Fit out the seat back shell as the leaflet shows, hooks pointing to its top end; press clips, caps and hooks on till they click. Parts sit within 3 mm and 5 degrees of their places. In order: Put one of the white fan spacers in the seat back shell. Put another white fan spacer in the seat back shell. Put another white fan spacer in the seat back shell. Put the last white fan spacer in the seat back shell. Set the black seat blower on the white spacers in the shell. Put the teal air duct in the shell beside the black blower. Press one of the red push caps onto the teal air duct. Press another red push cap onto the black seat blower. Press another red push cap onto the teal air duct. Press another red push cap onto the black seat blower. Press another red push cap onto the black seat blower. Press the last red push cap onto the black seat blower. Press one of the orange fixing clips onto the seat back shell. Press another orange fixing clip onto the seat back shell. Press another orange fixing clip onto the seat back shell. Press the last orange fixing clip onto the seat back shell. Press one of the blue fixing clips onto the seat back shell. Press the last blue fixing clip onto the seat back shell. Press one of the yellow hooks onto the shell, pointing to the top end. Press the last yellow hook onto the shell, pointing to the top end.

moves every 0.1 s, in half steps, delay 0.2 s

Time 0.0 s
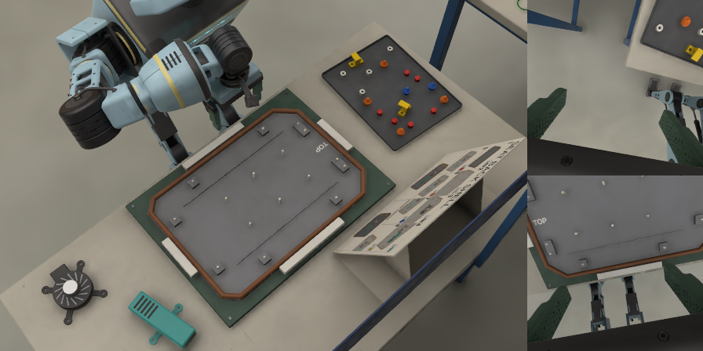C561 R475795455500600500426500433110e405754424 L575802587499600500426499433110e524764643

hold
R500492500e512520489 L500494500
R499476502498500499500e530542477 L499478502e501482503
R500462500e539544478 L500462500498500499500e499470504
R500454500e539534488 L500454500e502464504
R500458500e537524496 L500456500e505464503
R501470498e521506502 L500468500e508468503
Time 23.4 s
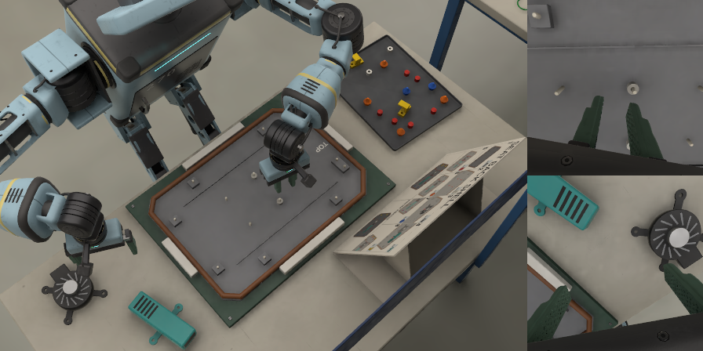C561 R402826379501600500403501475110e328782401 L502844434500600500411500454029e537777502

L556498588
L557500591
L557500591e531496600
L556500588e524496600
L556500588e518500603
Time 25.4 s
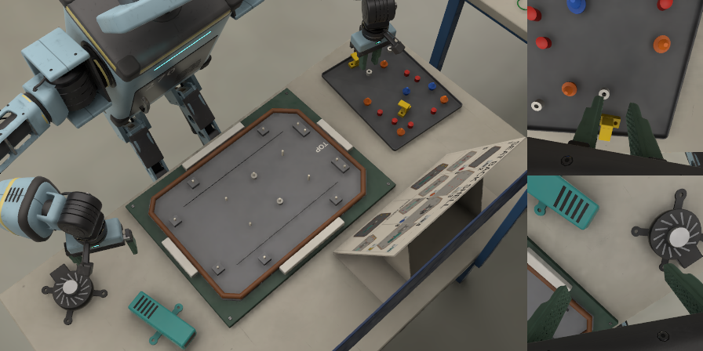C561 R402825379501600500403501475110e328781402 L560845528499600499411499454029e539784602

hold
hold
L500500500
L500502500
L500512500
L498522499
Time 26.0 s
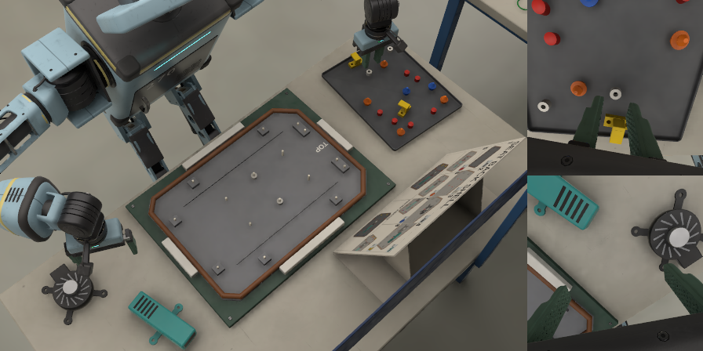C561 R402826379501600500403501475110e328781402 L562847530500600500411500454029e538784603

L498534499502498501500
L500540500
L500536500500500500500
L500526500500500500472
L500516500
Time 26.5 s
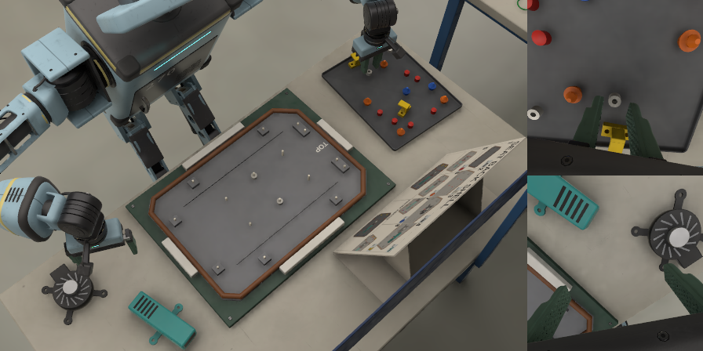C561 R402826379501600500403501475110e328781402 L562854530499600501411499454029e539785602

L500508500
hold
hold
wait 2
L500480500
L497456498
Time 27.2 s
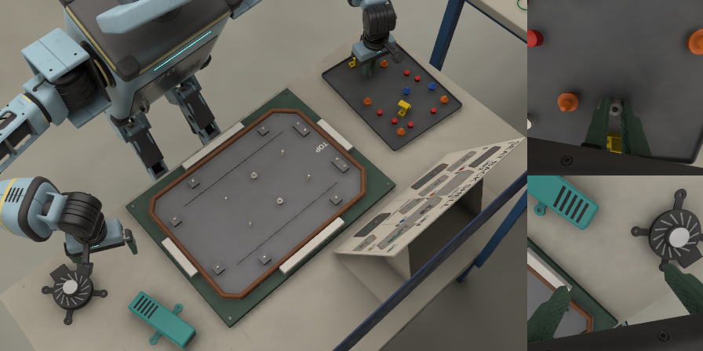C561 R402826379501600500403501475110e328781402 L562858530499600501411500454014e539785601

L483436482
L465434462
L448450441
Re500502500 L435472428e534484446
L426488419e540480433
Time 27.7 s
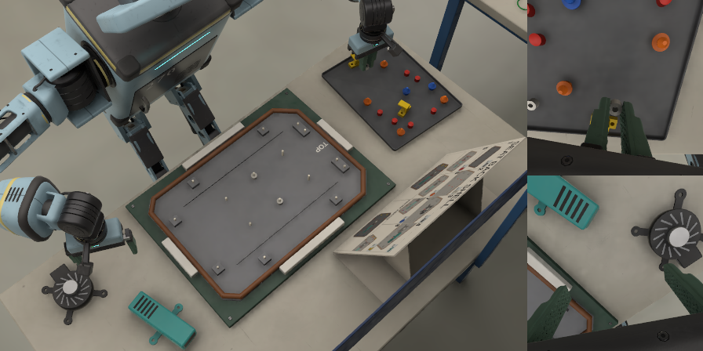C561 R402825379501600500403501475110e328781402 L557845525499600500411500454014e540784601

L426496417498500499500e539478420
L426500417
L426498417
L423502417
L424500416e519484385
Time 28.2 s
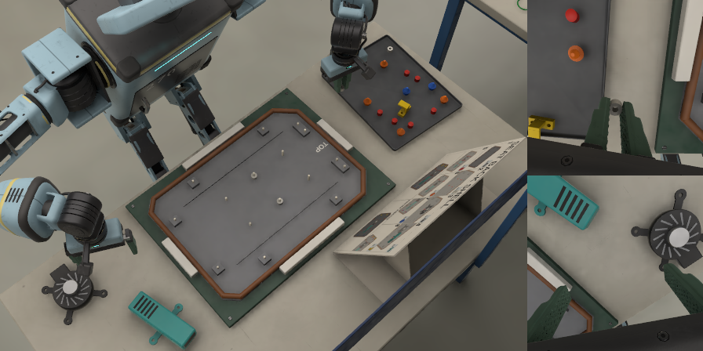C561 R402825379501600500403501475110e328782401 L537842503500600501411501454014e550779581

L424500416e511480382
L426500417
L425502418
L426500419
L431500423e479496395
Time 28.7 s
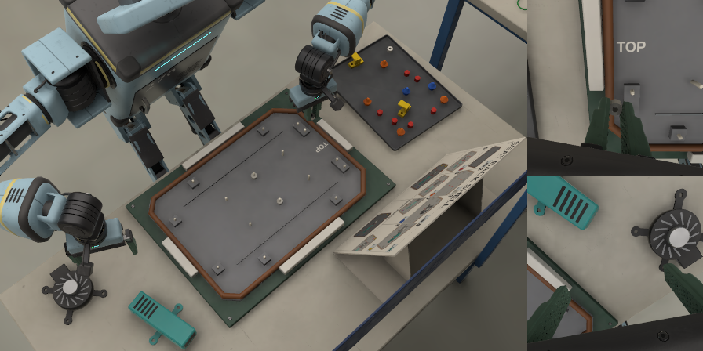C561 R402826379500600500403500475110e328782401 L519842483500600501411500454014e554775550

L436500431499500502500e472494405
L451500448e476494431
L468500464e482502454
L485502483e491504477
hold
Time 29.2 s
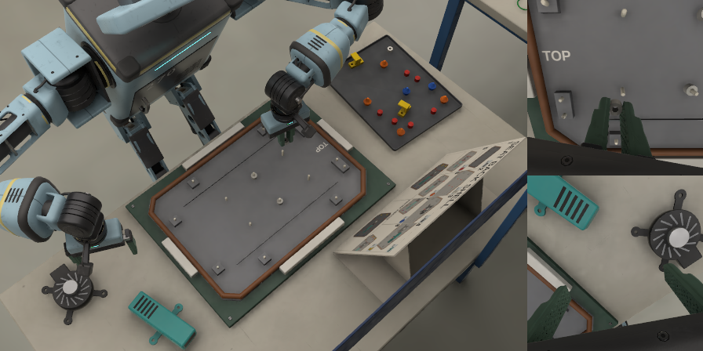C561 R402826379501600500403501475110e328782401 L500842463500600501411500454014e549774523

hold
hold
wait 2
L502512501
L502524501
L500530500
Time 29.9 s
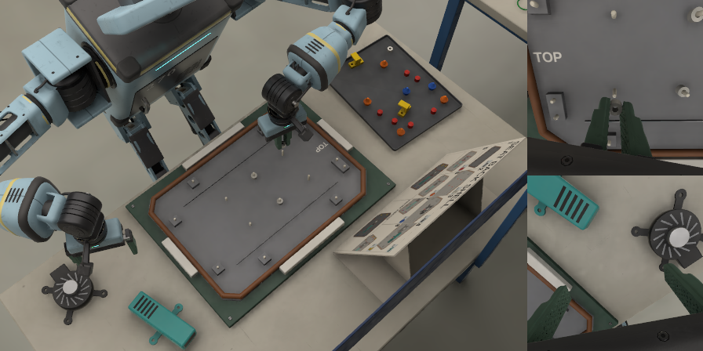C561 R402826379501600500403501475110e328782401 L499842462499600501411500454014e548774520

L500528500
L500522500
L500516500
L500516500
L500520500
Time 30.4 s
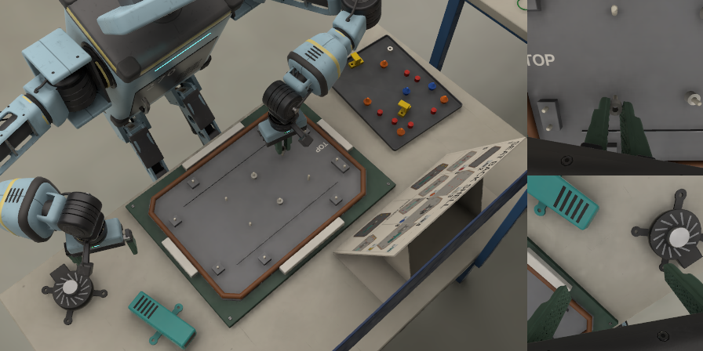C561 R402826379501600500403501475110e328782401 L499849462499600501411500454014e548778520

L500524500
L500522500
L500512500
L500504500
hold
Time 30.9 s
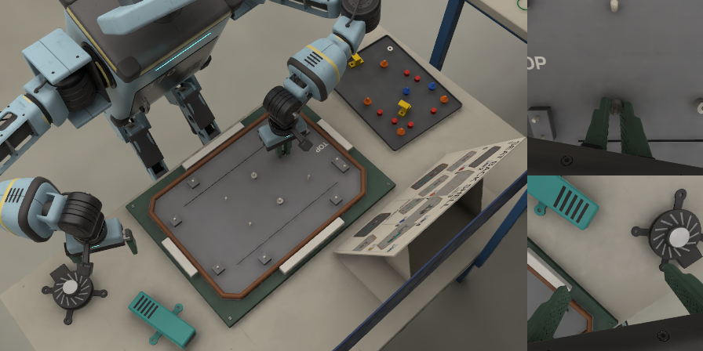C561 R402826379501600500403501475110e328782401 L499854462499600501411500454014e548781519

hold
L500502500500500500514
hold
hold
hold
L500486500
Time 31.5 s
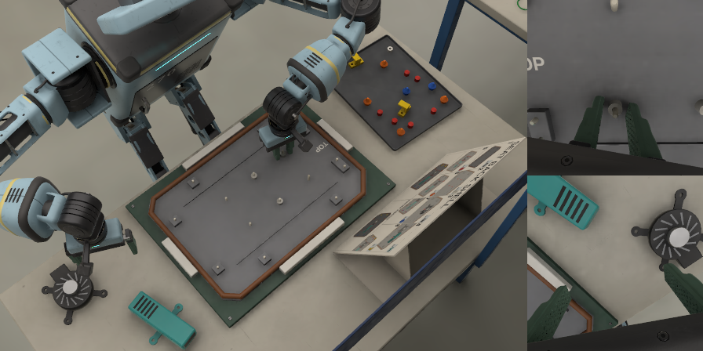C561 R402826379501600500403501475110e328782401 L499855462500600501411500454027e548782519

L500464500e503476507
L512450515500504500500e509468526
L534450539500508500500e518468555
L555462561500516500500
L568478574500526500500
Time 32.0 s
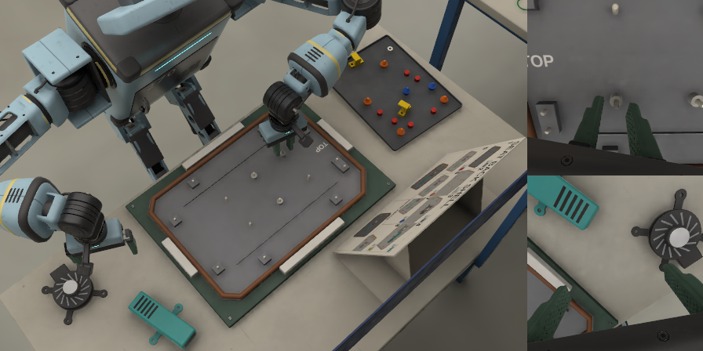C561 R402826379501600500403501475110e328782401 L500849463499600501411500455028e548778521

L573492582500532500500
L576498584500534500500
L576500584503536499500e505506621
L575500586503536499500e495506619
L576500584501534498500e485510615
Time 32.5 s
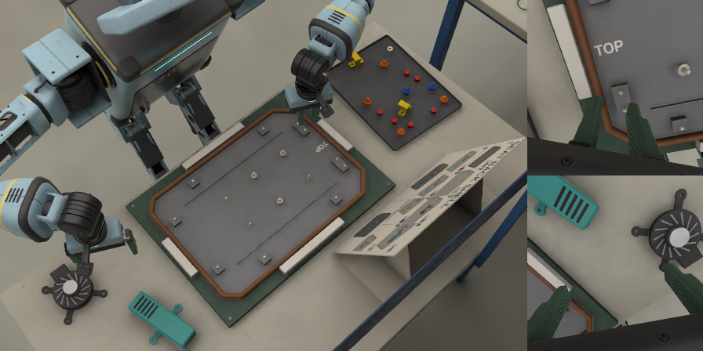C561 R402826379501600500403501475110e328782401 L518843482499600499403499477028e555777550

L576500584501534498500e477512610
L576500584500534500500e469512607
L576500584500536500500
L575502586503536499500
L576500584503536499500
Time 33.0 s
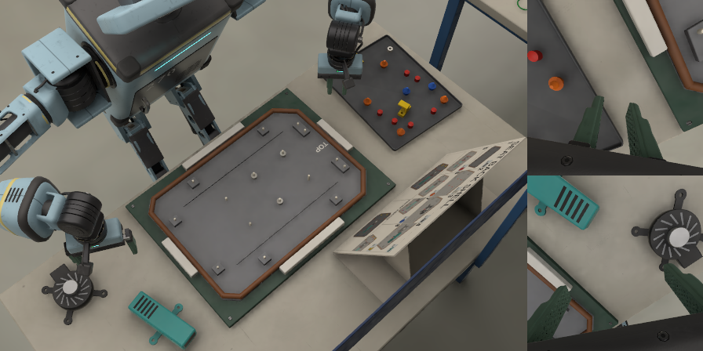C561 R402825379501600500403501475110e328782401 L536843503499600500400499506028e550779581

L576500584501534498500
L576500584501534498500
L576500584501536498500
L574500583500536500500
L570504578500530500500
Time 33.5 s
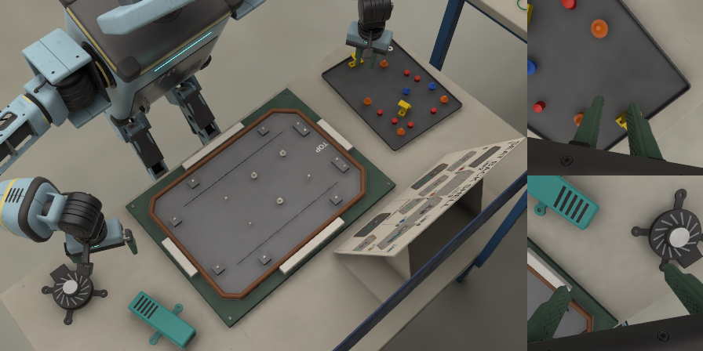C561 R402826379501600500403501475110e328782401 L557843526499600500407499537028e539784602

L565510575500522500500
L554516560501512498500
L535522538
L518518519
L507508507
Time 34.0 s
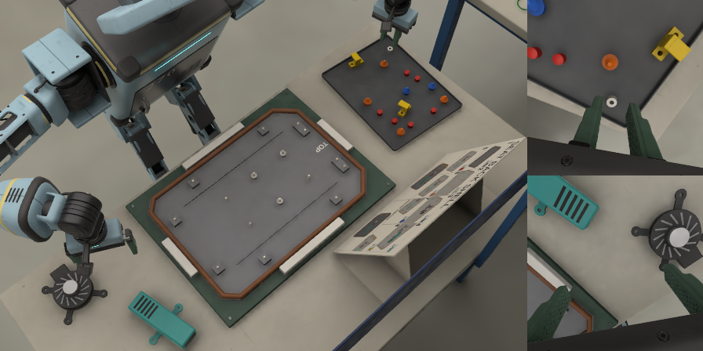C561 R402826379501600500403501475110e328782401 L577845548499600499420500560028e532786611

hold
hold
L498510499
L498524499e498506499
L498536499e499506497
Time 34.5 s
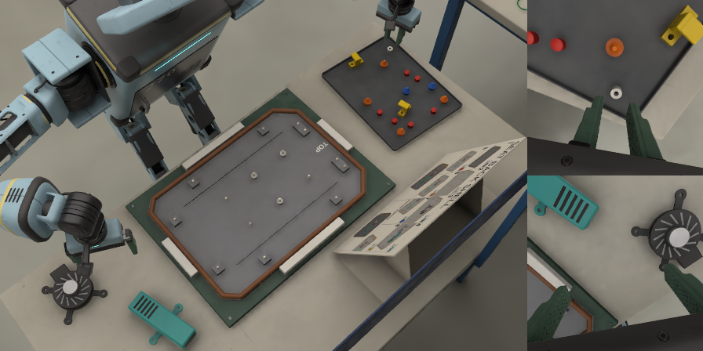C561 R402826379501600500403501475110e328782401 L579847551500600500420500560028e531786611

L498540499e501506496
L498534499
L498528499499502502472
L500516500
L500508500500500500500
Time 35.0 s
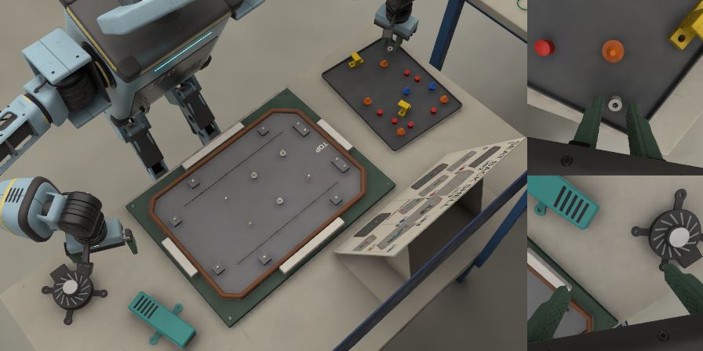C561 R402826379501600500403501475110e328782401 L579856551500600500420500560028e532787610

hold
hold
hold
hold
L500480500
L497456498
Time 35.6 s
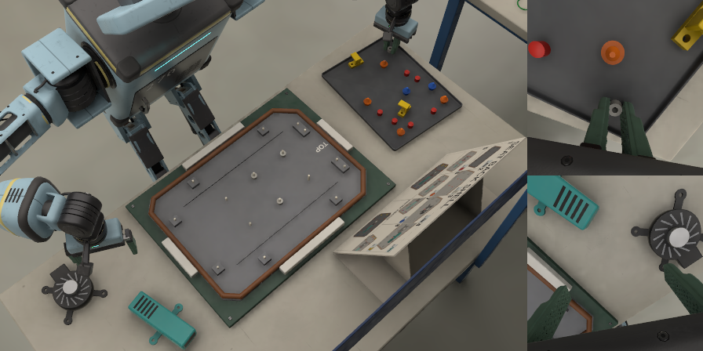C561 R402826379501600500403501475110e328782401 L579858551499600500421500561015e532787610

L487438479
L475434459
L462450434
L454470418
L447486410500500500500
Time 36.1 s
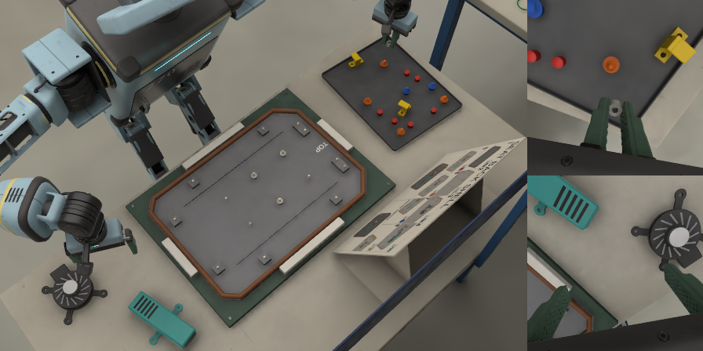C561 R402825379501600500403501475110e328782401 L575845545500600500421500561015e533786610

L447496407
L446500404
L446500404e544480431
L445500406e541474421
L445498406
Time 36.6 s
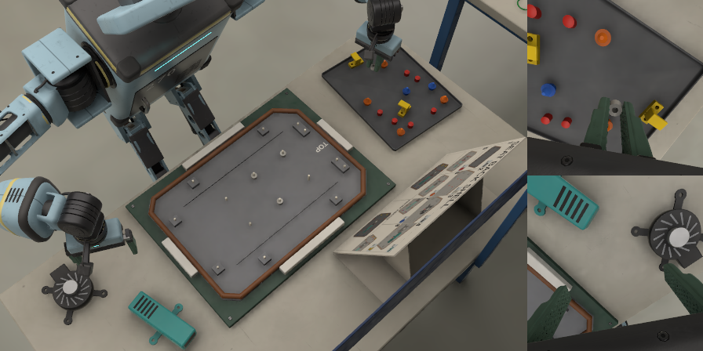C561 R402826379501600500403501475110e328782401 L562842522500600500421500561015e542783597

L444502407
L445500406
L445500406
L445500406
L445500406e510486396
